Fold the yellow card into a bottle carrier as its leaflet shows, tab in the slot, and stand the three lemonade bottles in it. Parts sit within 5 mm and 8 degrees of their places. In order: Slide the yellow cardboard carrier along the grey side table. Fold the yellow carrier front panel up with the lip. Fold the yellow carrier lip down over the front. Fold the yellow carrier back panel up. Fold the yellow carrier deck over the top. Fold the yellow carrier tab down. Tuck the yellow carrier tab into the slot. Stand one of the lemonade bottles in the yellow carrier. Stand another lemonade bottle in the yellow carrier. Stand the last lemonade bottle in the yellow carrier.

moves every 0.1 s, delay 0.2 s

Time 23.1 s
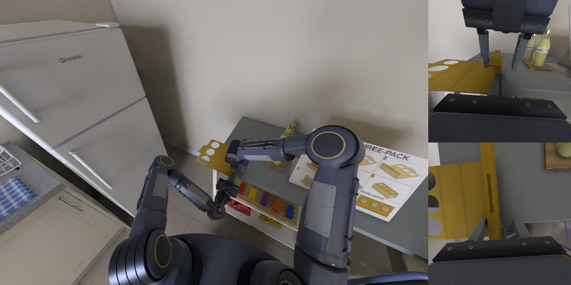C546 R534665362516594530588500453056e571562303 L531669357547500588588500453001e443635340

hold
hold
L500500499
R500487499 L493500486
R500470499 L484500470e487520492
R500460498 L477501475495500489500e469527486
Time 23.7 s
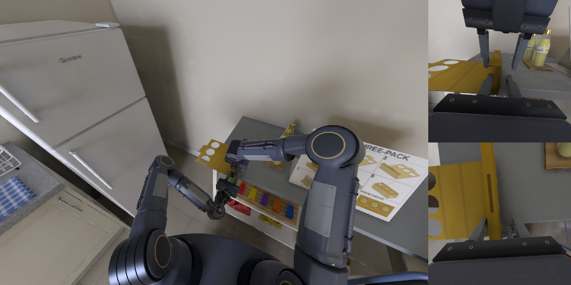C546 R534665362516594530588500453056e571562303 L531669357547500588588500453030e443635340

R500458499 L473503496487500474500e455522481
R500460500 L472505512482500466500
R500460499499500500468 L471505515481500464500
R498460500 L472505514481500463500
R497460503 L471505514481500463500
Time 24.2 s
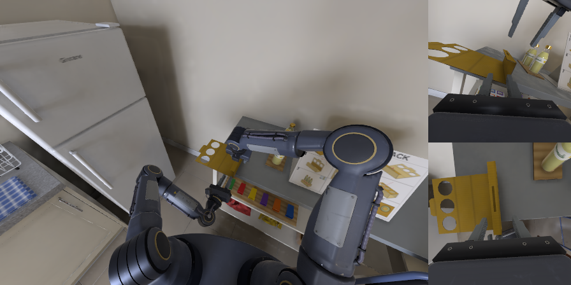C546 R534645362516594531588500453056e574554295 L519671352547500588583464456030e425645332

R490467510 L471505514481500463500
R482475518 L471505514480500463500
R476486525 L471505514480500463500
R474493528 L472505514481500463500
R473497529 L483504515486500473500
